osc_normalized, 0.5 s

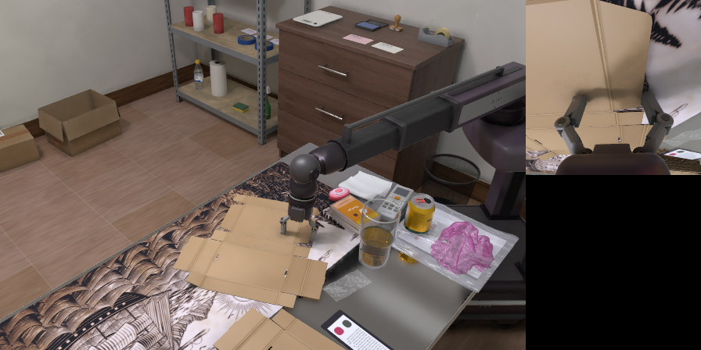R 747 498 7, 5 12 -99, -95 32 -1, 65. Camera 838 1414 844, 0 -82 -58, -100 0 0

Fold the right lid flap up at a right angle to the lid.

[0.004, -0.016, 0.014, 0.124, 0.121, -0.004, -0.51]
